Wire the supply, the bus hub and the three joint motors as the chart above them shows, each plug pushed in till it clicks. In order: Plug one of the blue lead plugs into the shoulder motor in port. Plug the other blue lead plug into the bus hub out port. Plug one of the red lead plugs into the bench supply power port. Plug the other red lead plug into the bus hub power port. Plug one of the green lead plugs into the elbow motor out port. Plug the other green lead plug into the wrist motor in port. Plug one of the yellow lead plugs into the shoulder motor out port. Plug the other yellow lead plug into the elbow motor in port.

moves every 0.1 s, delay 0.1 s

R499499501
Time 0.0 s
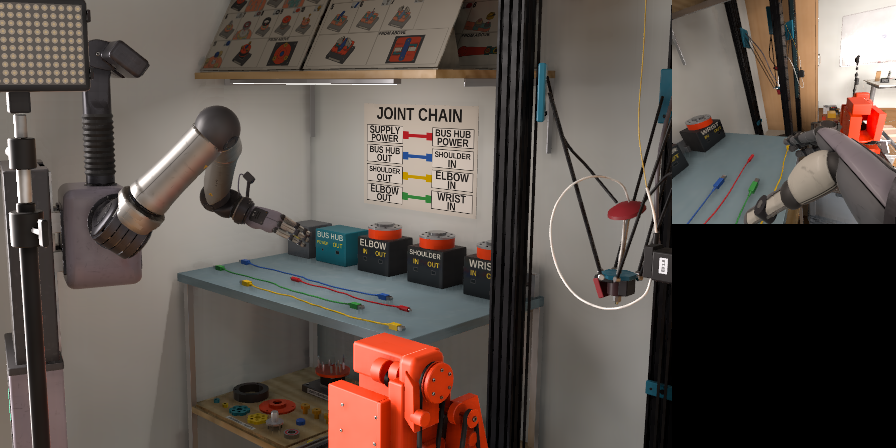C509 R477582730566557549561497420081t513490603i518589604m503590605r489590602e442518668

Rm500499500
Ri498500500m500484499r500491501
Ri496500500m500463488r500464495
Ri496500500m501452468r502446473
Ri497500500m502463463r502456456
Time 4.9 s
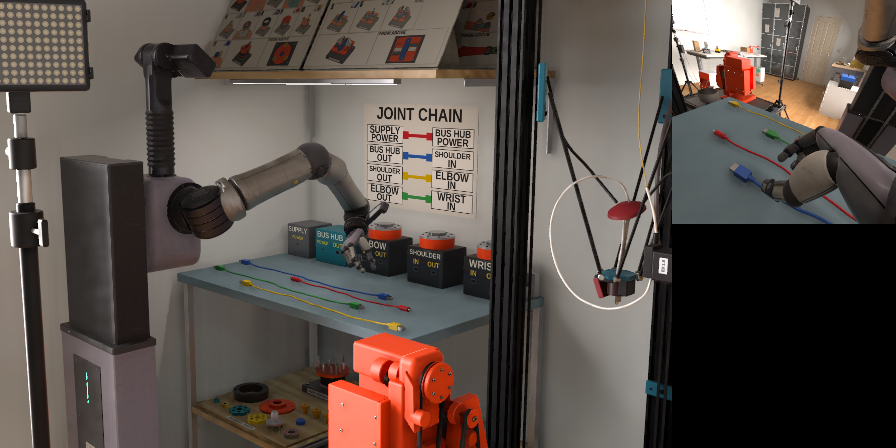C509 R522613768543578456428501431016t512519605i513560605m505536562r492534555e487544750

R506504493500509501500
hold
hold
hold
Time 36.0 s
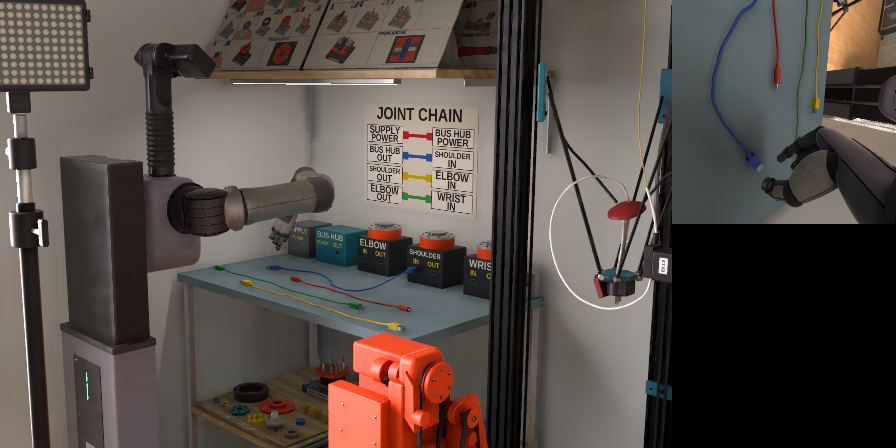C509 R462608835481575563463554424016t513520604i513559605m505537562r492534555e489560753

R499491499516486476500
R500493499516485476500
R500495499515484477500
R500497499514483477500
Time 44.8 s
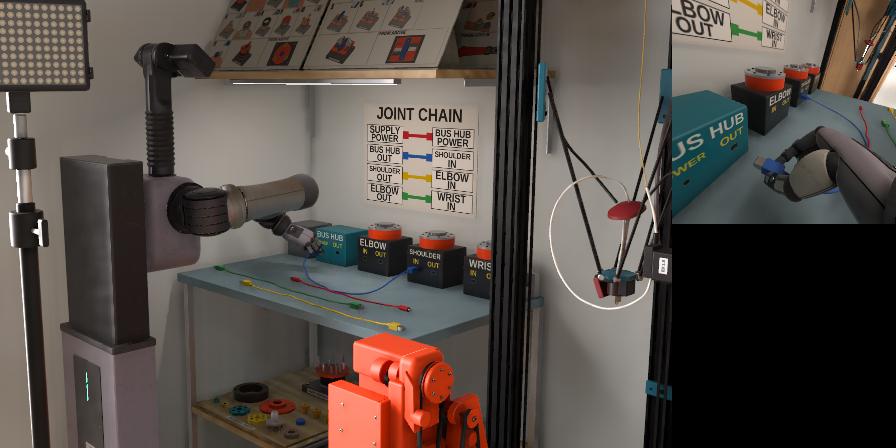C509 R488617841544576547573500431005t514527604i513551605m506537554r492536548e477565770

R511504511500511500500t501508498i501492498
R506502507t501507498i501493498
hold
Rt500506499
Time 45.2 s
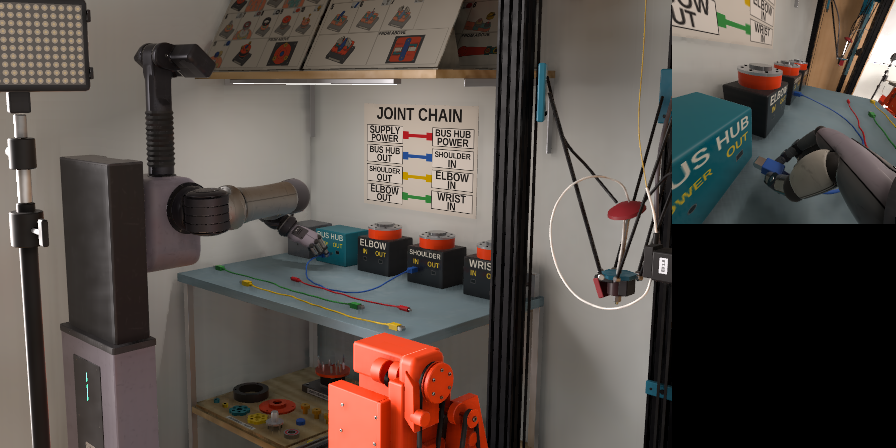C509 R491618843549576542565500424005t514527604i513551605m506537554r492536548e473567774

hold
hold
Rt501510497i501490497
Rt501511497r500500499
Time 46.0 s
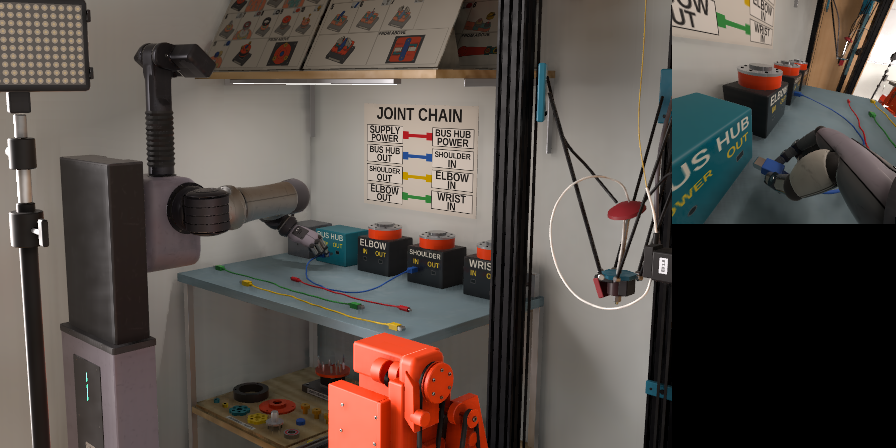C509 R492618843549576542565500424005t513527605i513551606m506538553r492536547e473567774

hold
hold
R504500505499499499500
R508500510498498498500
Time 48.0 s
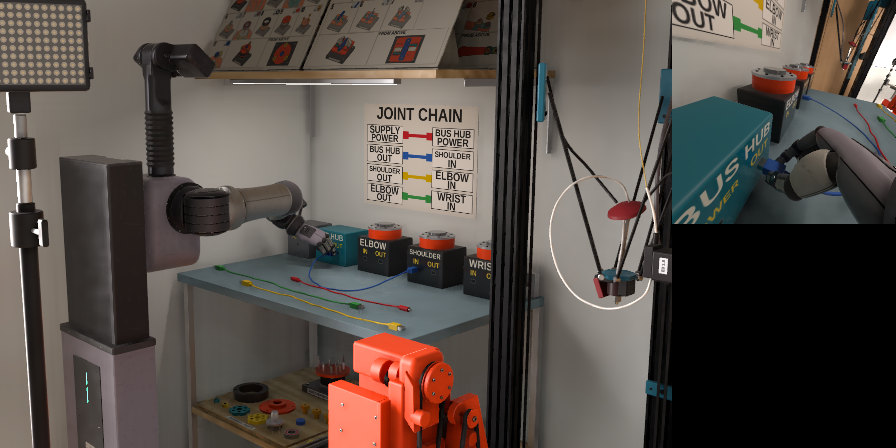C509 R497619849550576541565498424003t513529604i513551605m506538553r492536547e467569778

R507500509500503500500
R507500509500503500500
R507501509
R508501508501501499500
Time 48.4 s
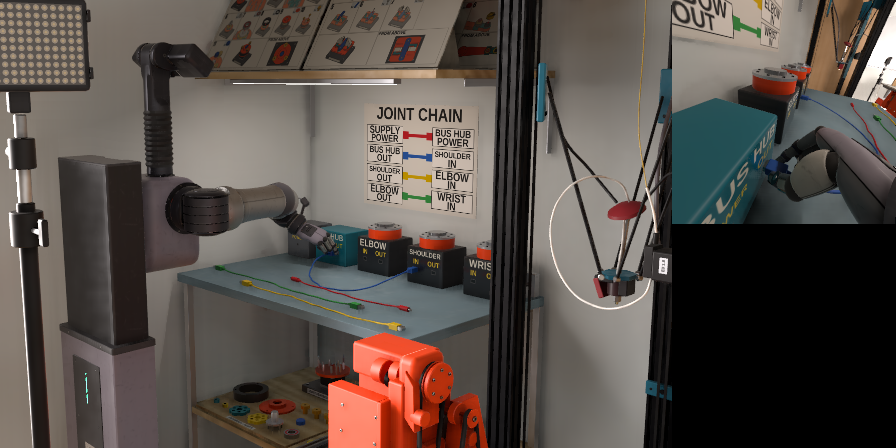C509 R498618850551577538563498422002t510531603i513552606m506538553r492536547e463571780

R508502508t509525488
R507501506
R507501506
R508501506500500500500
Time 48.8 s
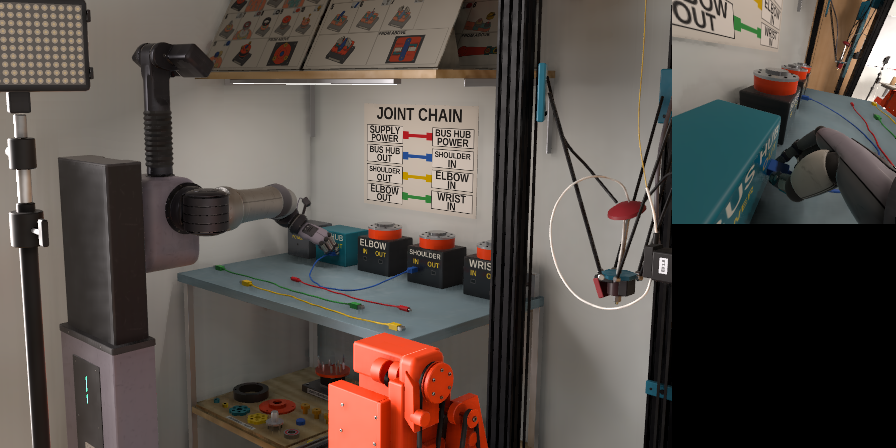C509 R499618851552576539562498422002t509531603i513553606m506538553r492536547e462571781

R508501506t507526488i507469484
hold
hold
hold
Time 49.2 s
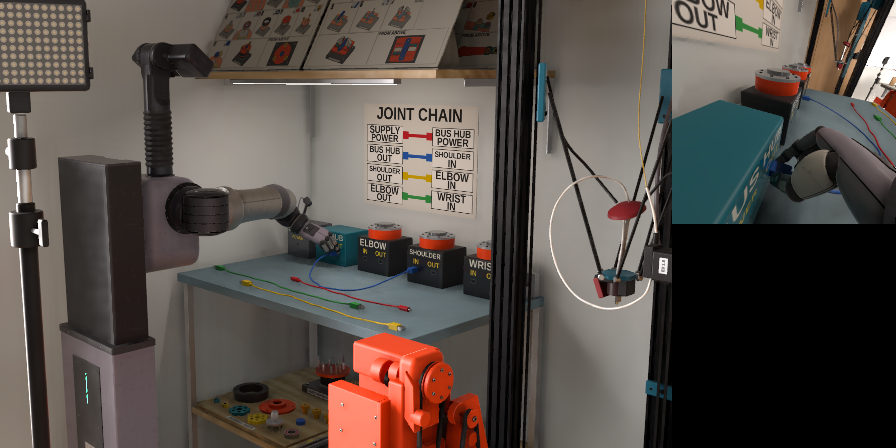C509 R500618852551577538562498421002t508531603i513552606m506538553r492536547e461572781

R503502502501498499500
R500501499500497499500
R499501497500497499500
R498501496500497500500
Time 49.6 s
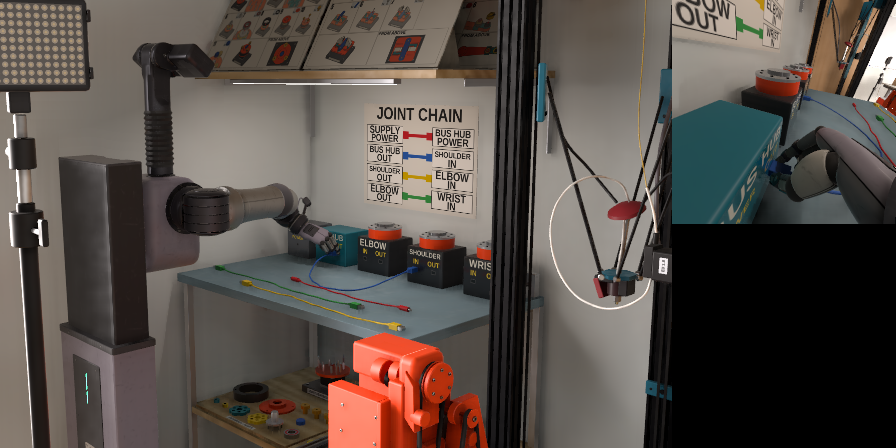C509 R499618851551576540564497423002t509530603i513552606m506538553r492536547e464570780

hold
R498500497
R498500498
Rt506528486i506471485
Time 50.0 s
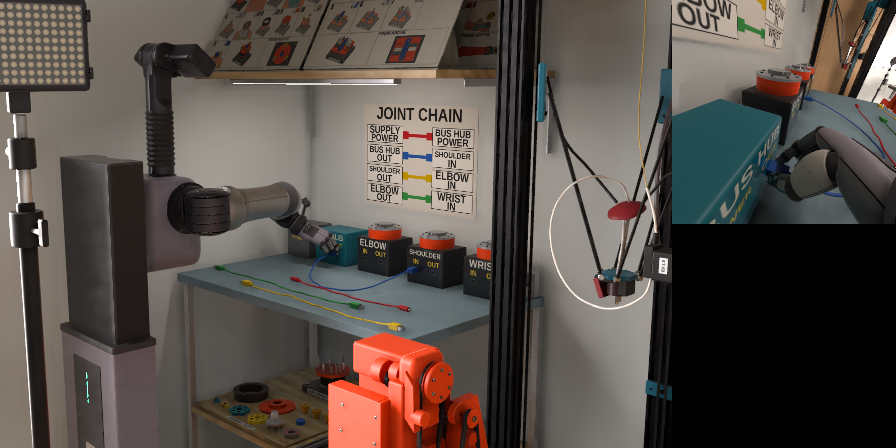C509 R499618851550576541565498424003t511529604i513551606m506538553r492536547e466570779

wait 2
R499500499t502515494i502484494
R500500500t500499500i499500500
Rt500498500i500501500
Rt501498500i500503500
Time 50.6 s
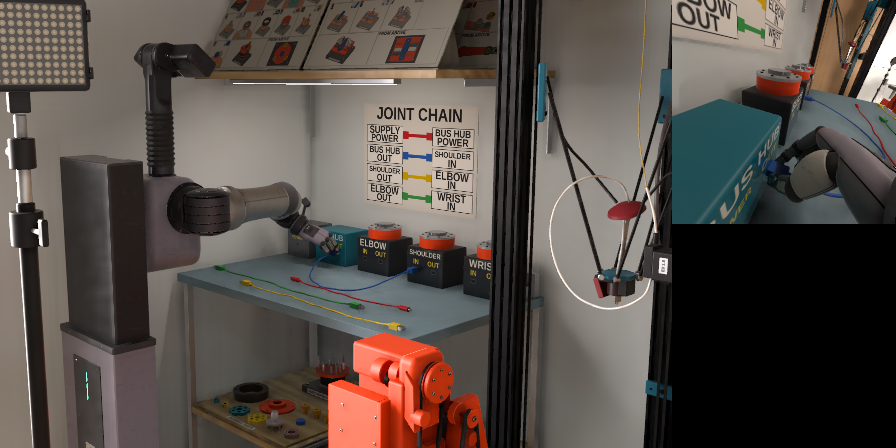C509 R499618851550576541565498424006t510527604i513553606m506538553r492536547e466570779

Rt501497500i500503500
Rt501496500i500504499m500500502r500499502
Ri500502499m500499505r500498505
Rt501498501m500499504r500498506
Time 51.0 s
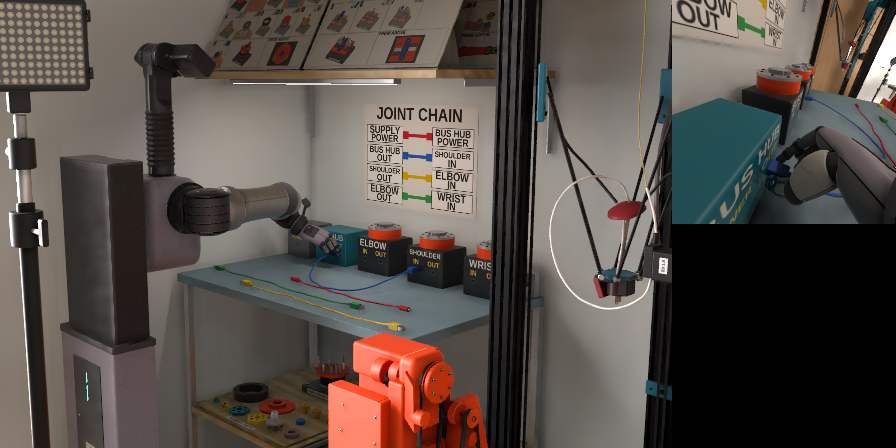C509 R499619851550576541565498424011t511524604i513556605m506538555r492535549e466570779

R496495497m500499506r500499505
R490489491m500499504r500499504
R483482486t501500500
R479477482m499500502
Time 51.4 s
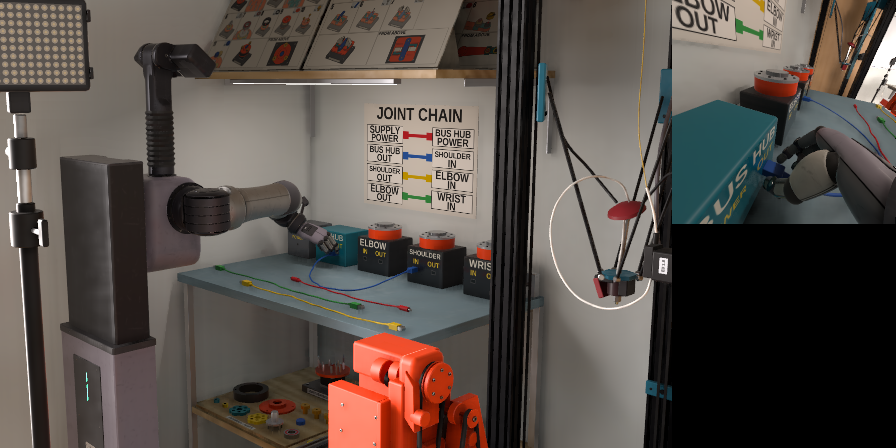C509 R496615848550576541565498424011t512523605i513557605m506536560r492534555e468567777

R481479484
R488487489m500500502
hold
hold
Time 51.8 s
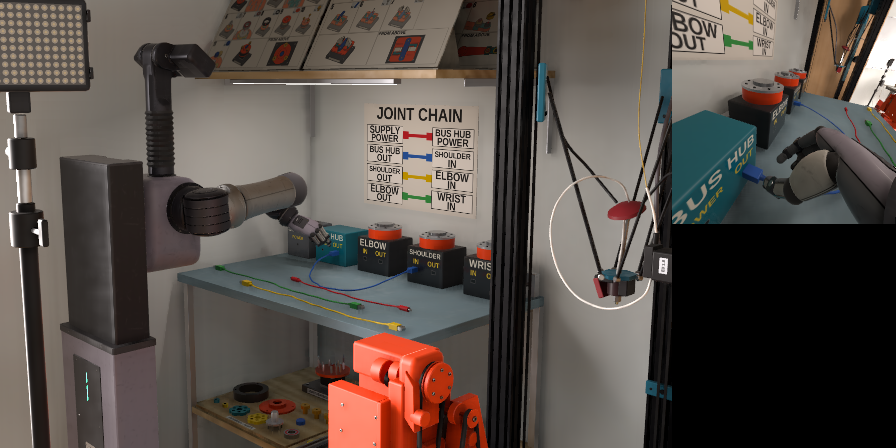C509 R492611844550576541565498424011t512523604i513557605m506536562r492533555e471563774

R499499500
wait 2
Rt500496501i499504502
Rt500486502i499515502
Rt500475500i500525500
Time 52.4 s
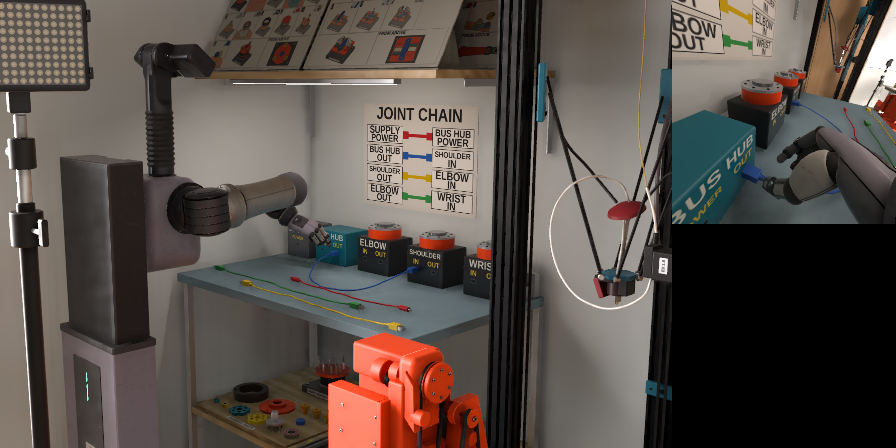C509 R492611845550576541565498424018t512519605i512562607m506536562r492533555e471563775

Rt500472498i500527497
Rt501479497i501519497
hold
Rt500495499
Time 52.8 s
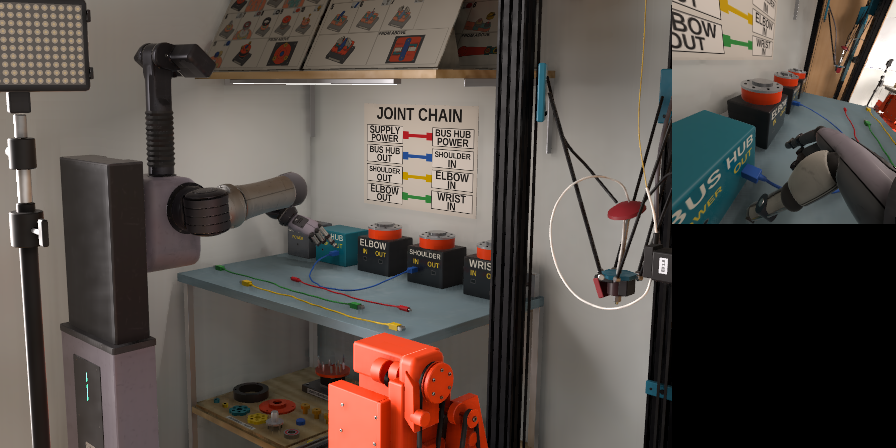C509 R492611845550576541565498424058t513491604i513588604m506536562r492533555e471563775

hold
hold
hold
R498498495500503505500t500505501i500494501e501494499
R498498490501507510500t500510499i499488495e503488496
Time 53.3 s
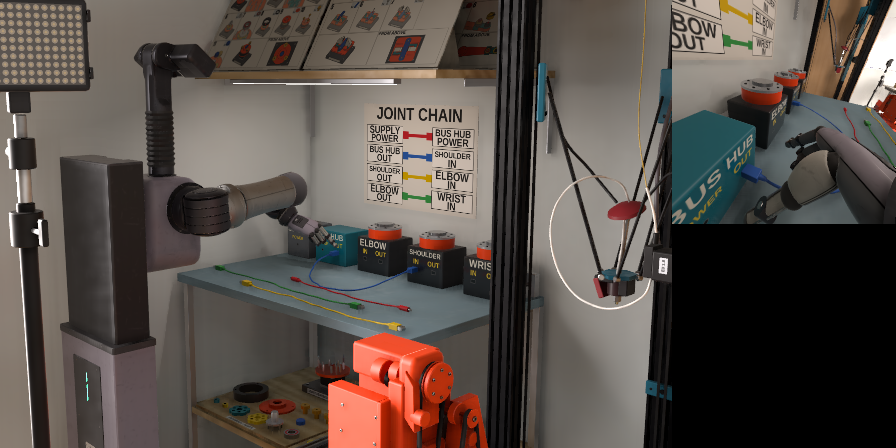C509 R492611844549577540564499424058t513490603i513586605m506536562r492533555e471563774

R497496483501512516500t500512495i500488492e506483492
R496496479502516520500t500513488i500491488e508483490
R495496476502518523500t500511488i501492489e510482488
R495497475502519525500t501512491i501490494e511482486
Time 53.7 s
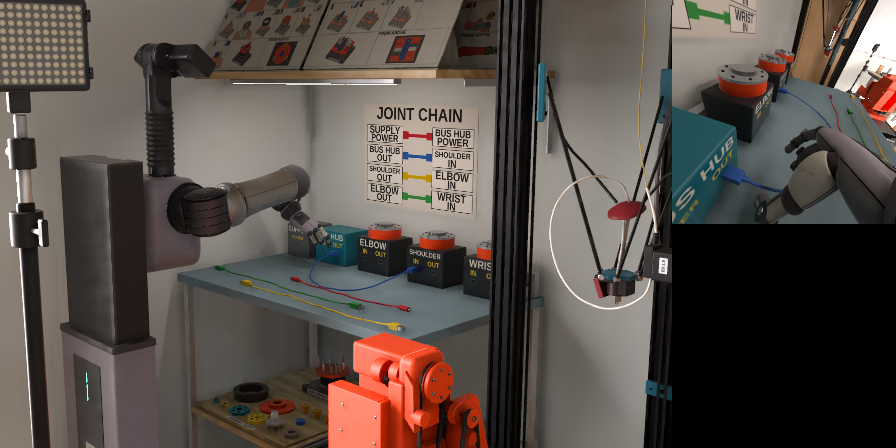C509 R490610837538586535549513414034t513507595i513571594m506536562r492533555e474557771

R495497474502519526500t501511496i501489497e513483484
R496498474502519526500t501510498i501493499e516490481
R496499474502519526500t500504500i500495500e519498479
R495501474501519526500t500501500i500496500
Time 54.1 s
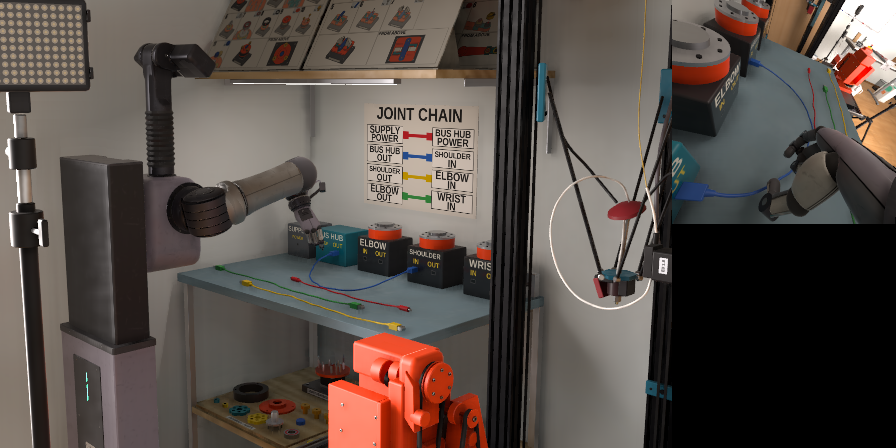C509 R488610828517594531522526406018t514518590i514560591m506536562r492533555e479553765

R495501474501519526500
R496502473501519526500t500501500
R496503473502519525500t500501500
R496504473502519525500t500504499i501496499m500501499r500500499
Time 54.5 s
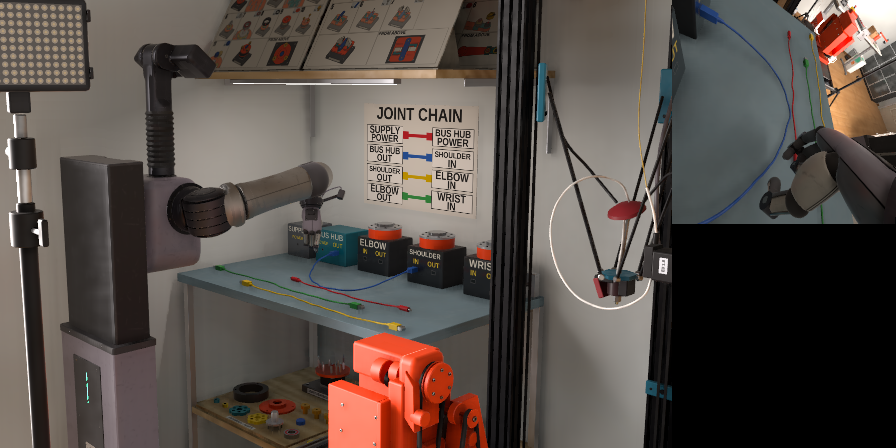C509 R486611819495595531491530405016t514519591i514558592m506536562r492533555e487556756

R495505473502519525500t500502500i500501500m500501500r500500501
R495506473502519526500i500501500
R495507473502519526500r500500501
R495508473502519526500
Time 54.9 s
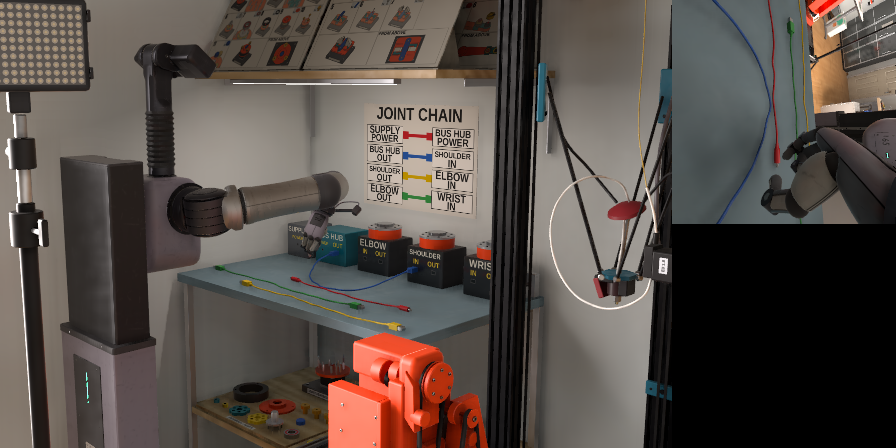C509 R484613810474589537461525412014t514521591i514558591m506537562r492533556e494562743

R495508473501519526500
R495509474502519525500
R495509476502517523500e507523463
R495508478501515520500e504522465
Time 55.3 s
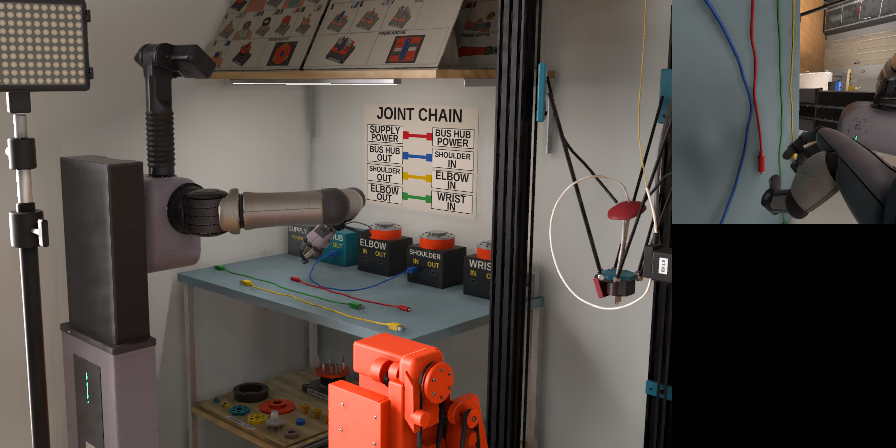C509 R482616801458578547436511424014t514521591i514558591m506537562r492533556e498569729

R496507483501512516500
R496505487501509512500
R497503492501506508500
hold
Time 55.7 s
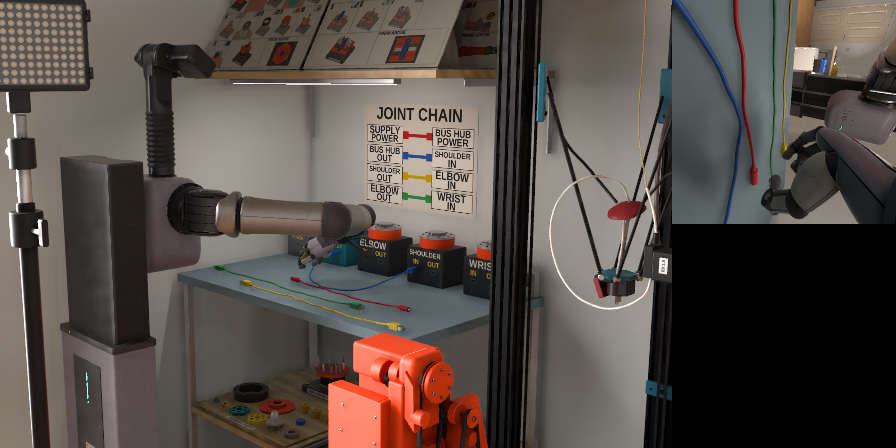C509 R481618796452570553426501433014t514521591i514558591m506537562r492533556e498574721

hold
hold
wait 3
R493506506
R487513512499501499500
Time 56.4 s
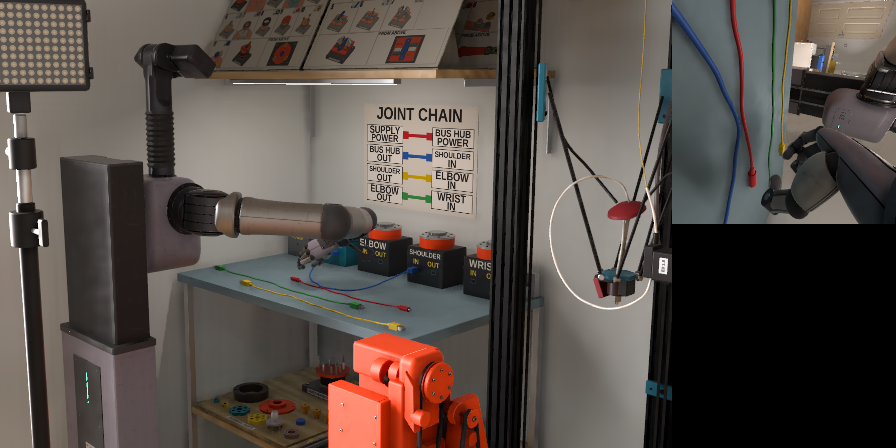C509 R481618796452569554426500433014t514521591i514558591m506537562r492533556e498575721

R482518516
R481520517
R484519514500501500500
R488518512
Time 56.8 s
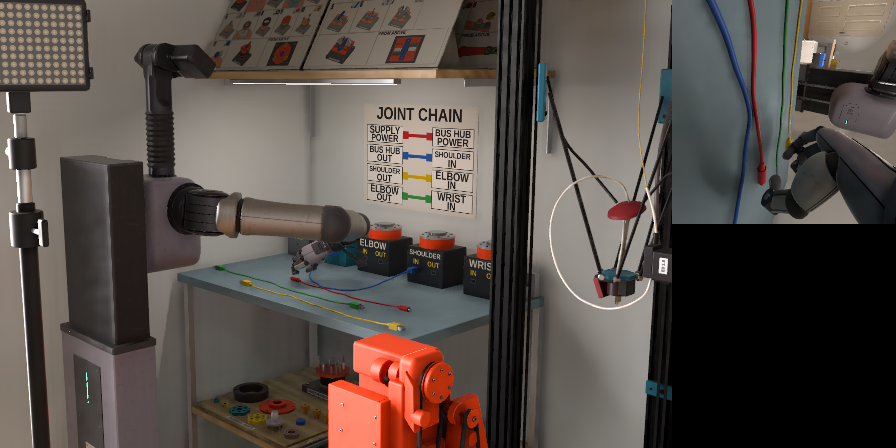C509 R475625802452570554425500434014t514521591i514558591m506537562r492533556e498577726

R492514508
R494510505
R496505503
hold
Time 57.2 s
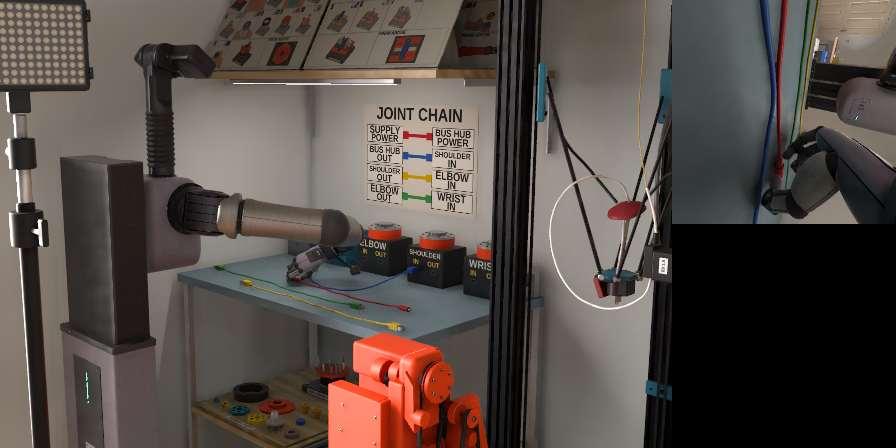C509 R473629804453570554425500434014t514521591i514558591m506537562r492533556e497579728

Rt501500500
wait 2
Rt501505500i500495500
hold
R499501500
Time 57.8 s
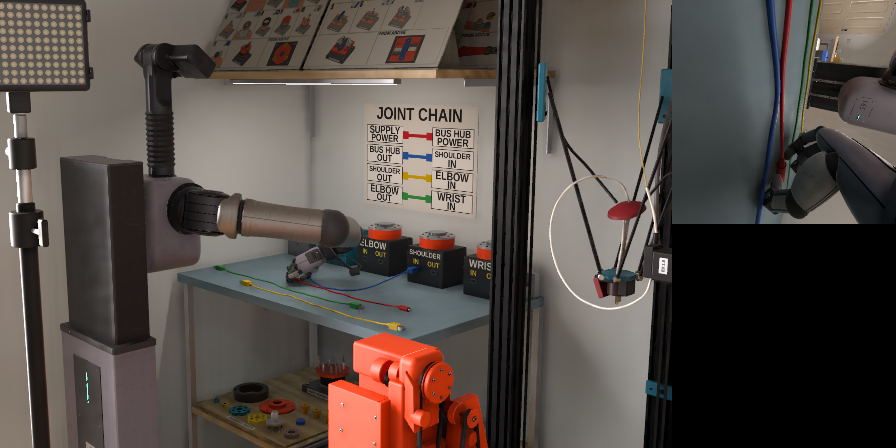C509 R473629804453570554425500434010t514523590i514555591m506537562r492533556e497579728

Ri501495500
hold
Rt501502500i501495500
Rt501502500i501495500
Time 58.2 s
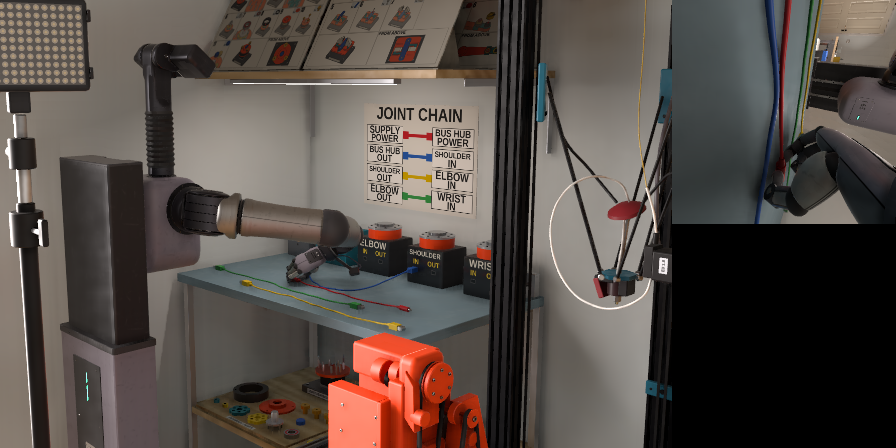C509 R473629804453570554425500434006t514526590i515551592m506537562r492533556e497579728

Rt500503500
Ri500495500
Rt500499499i500499499
Rt501503498i501495498m500500499r500500498
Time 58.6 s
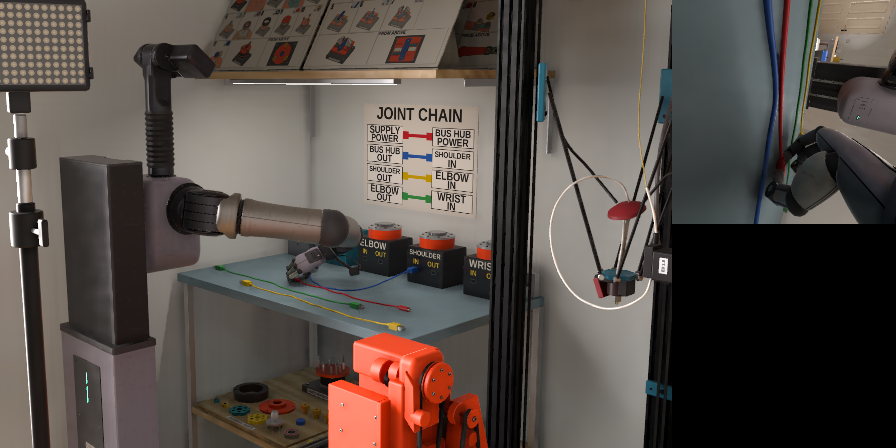C509 R473629804453570554425500434003t514527591i515549592m506537562r492533556e497579728

Rt501507496i501492495m500500497
R499497501500501499500t501508496r500500497
R499488501500502499500t501509497i502491496m500500497
R497477506500507500500t501509496m500500497r500500498
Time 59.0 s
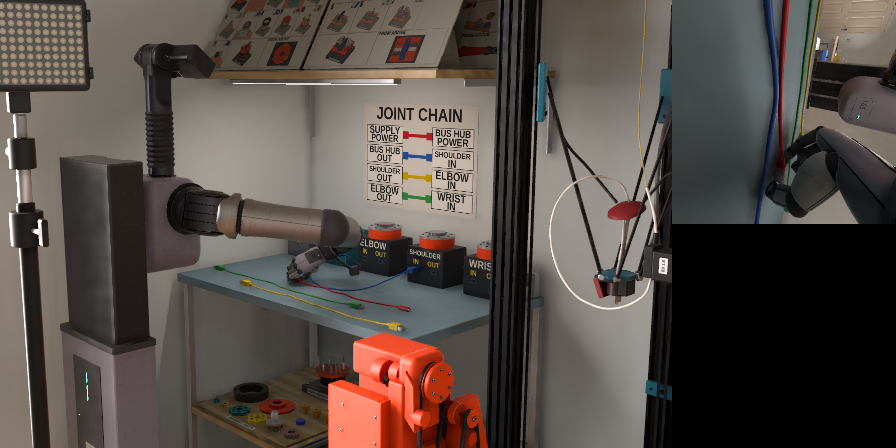C509 R473628804454570554424500435002t514528590i515548591m506537559r492534553e497579727

R492467513500513500500t501506498i501494498r500500498
R487467524500520500500t501503498i500496498m500500497r500500498
R482473535500525500500r500500498
R479481543500529500500t501505498m500500498r500500498
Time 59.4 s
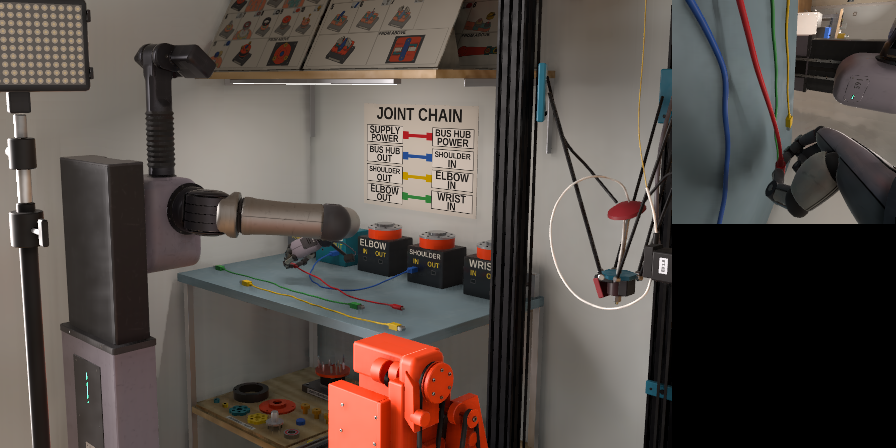C509 R469617814469570564410500456003t515527590i516548591m506537556r492534551e498574725

R477485547500531500500i501495497m500500498r500500498
R476487548500532500500t501507498i501494497m500500498r500501498
R476489549500532500500t501508497i501493496
R476493550501532500500t501509496i501492496m500501498r500501499
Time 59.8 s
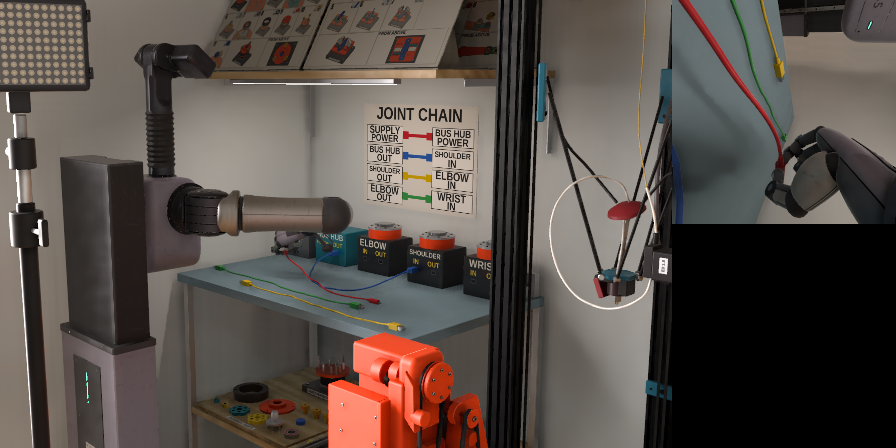C509 R463614828492571570401500488002t515528590i516548591m506537554r492534548e498570731

R475496551501532500500i502491495r500501499
R474500553501532500500t501510495i502490495
R473503554500531500500
R474506554500530500500r500501499
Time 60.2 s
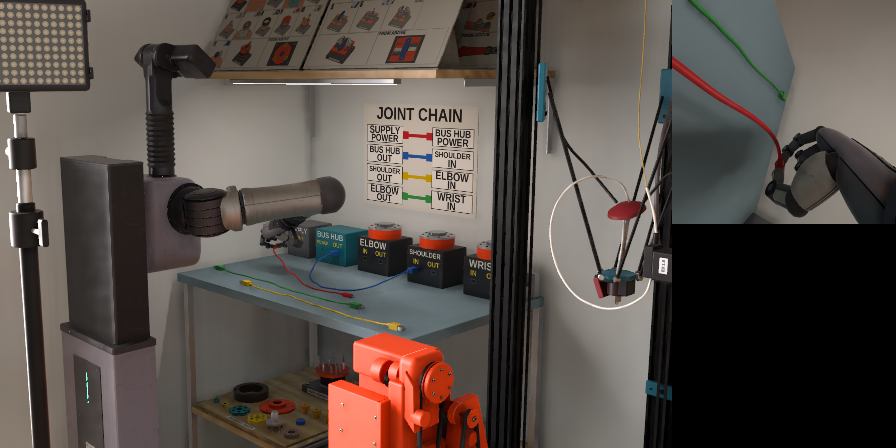C509 R455614847518571568403500526002t515528590i517547592m506538552r492535548e492556747

R479507552500530500500
R489507549501529499500
R502507545501526498500
R510507539501522498500
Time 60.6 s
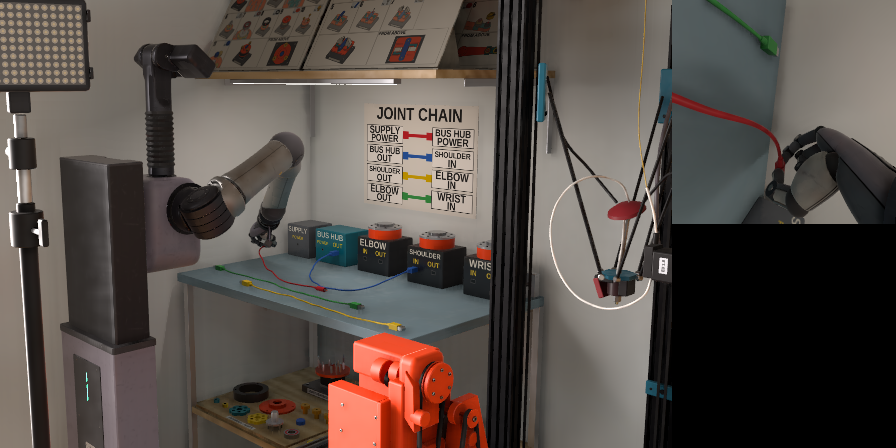C509 R450617864539572558417500556002t514528590i516547592m506538552r492536547e463536771

R514506531501516498500
R513505521501511498500
R508503511501506499500
Rt502509496i501492495
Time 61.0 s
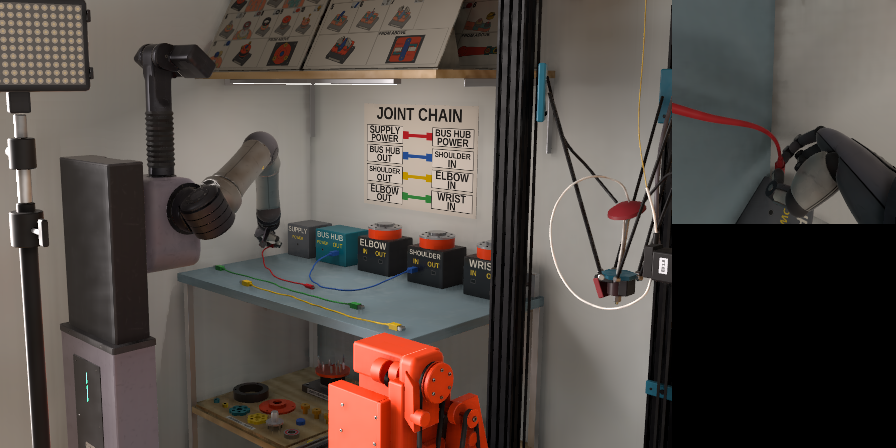C509 R455619872548571551427500568003t514528590i516547592m506538552r492536547e452538778

R500499501t501506498i500494497
Rt501505498i500495497
Rm500500501
hold
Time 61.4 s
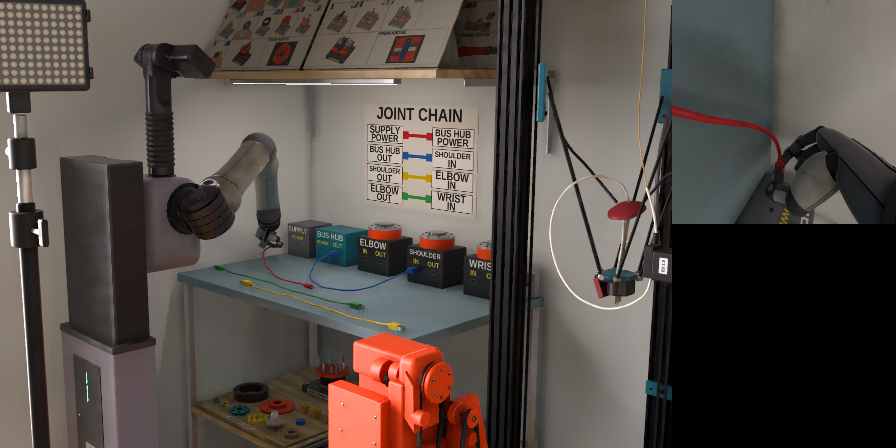C509 R455619872549571551427500569003t515527591i516547592m506538552r492536547e452538778

Rr500500501
hold
Rt501507497i501494496
hold
Rr500500499
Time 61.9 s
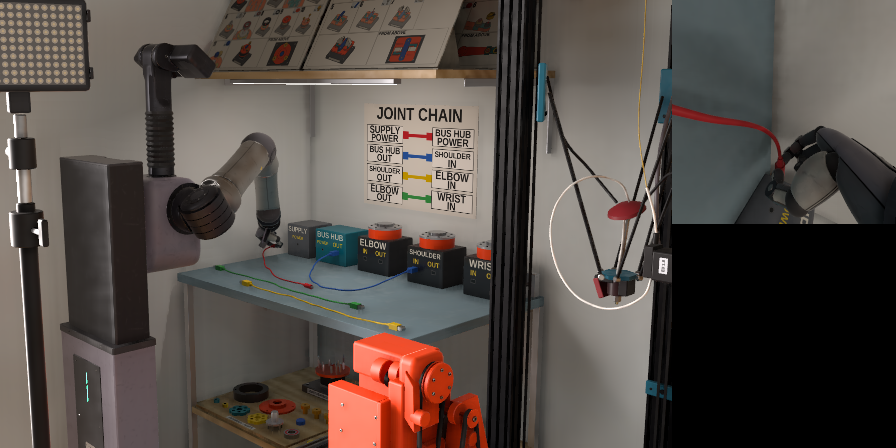C509 R455619872549571551427500569003t515528591i515548592m506538553r492536548e452538778

hold
hold
R508502504499500501500
R517505509498500502500
R522505513498500502500
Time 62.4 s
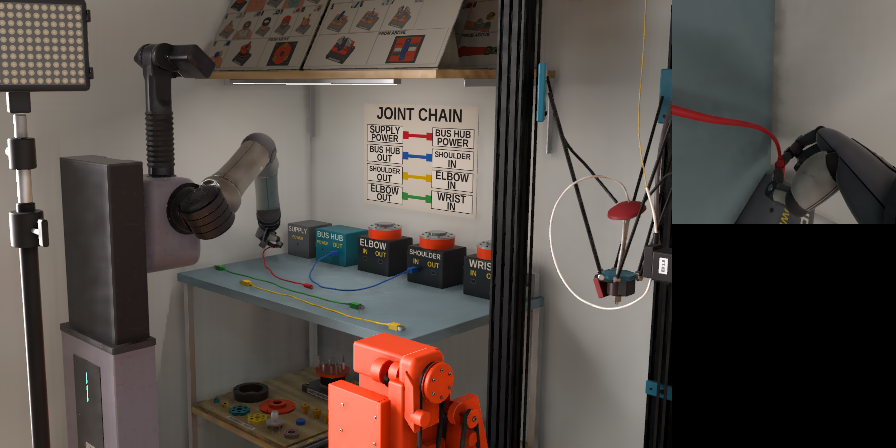C509 R456619873548571551427500569003t515528590i515548592m506538553r492536547e455541778

R521502514
R517500513t501508497i502492496
R512499511t501507497i501493496m500500499
R510499509t501508497i501492496
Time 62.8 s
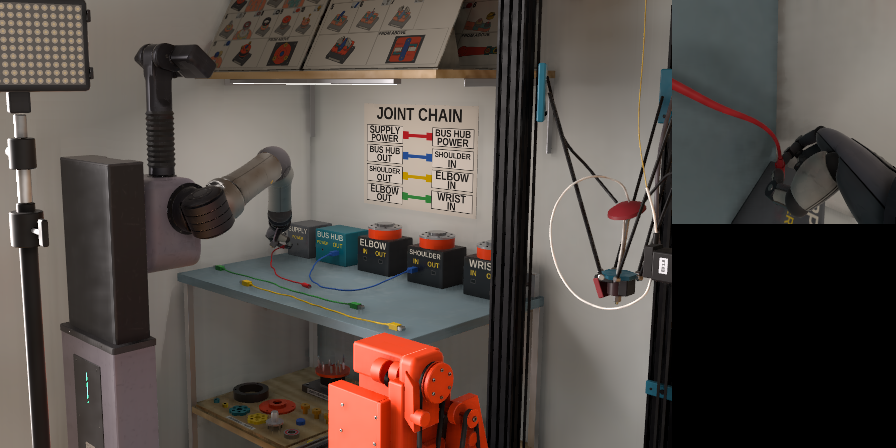C509 R463621878547573550427500569003t515528590i516548592m506538553r492536547e462550778

R508499507t501506497i501493496
R507499506
R505499504
R503499504
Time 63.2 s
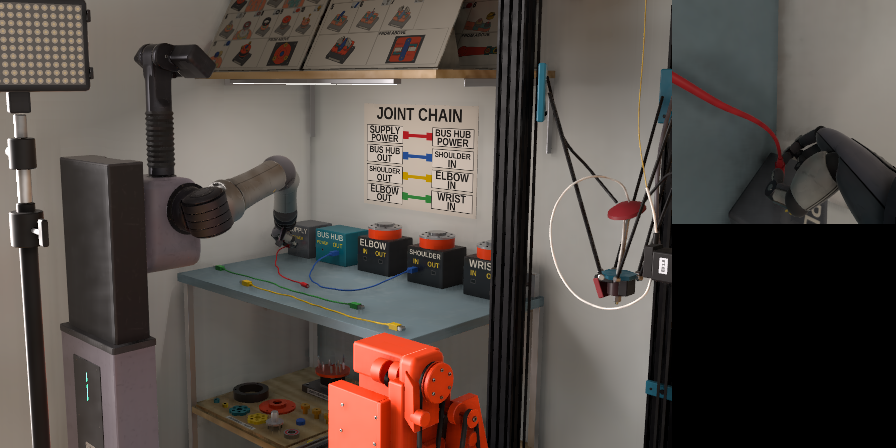C509 R467621880547573550427500569003t515528590i516547592m506538552r492536547e464554778

R503499503
hold
R502499501t500507497
Rt500509496i501492495
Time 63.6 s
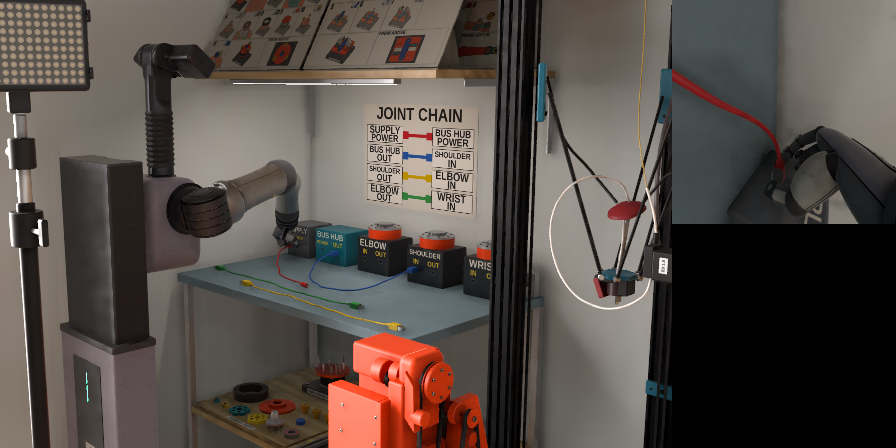C509 R467620881547573550427500569003t515527590i516547592m506538552r492536547e465556778

Rt500510496i501491495
Rt501512495i502489494
Rt501513494i502488493
Rt502514493i503487492
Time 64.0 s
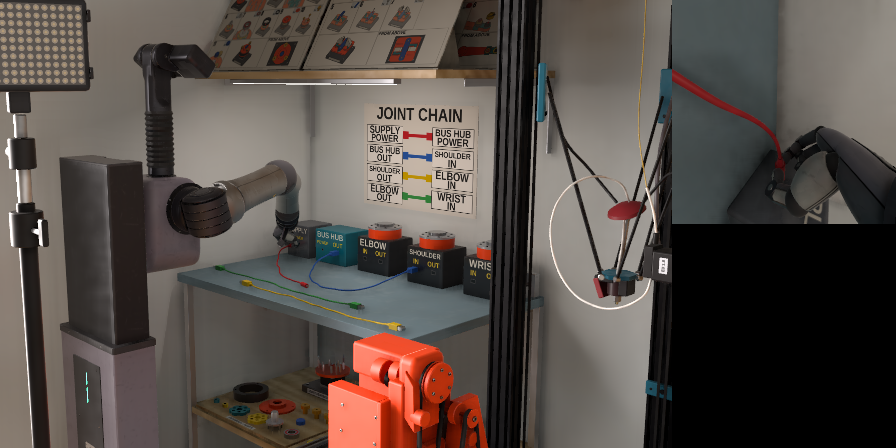C509 R467621881547573550427500569003t515528590i515547592m506538552r492536547e465556778

Rt501514493
R502499501t502520488i504482487m500500501
R504499503t503523486i505480484
R506499505t503523485i505479483
R507499506
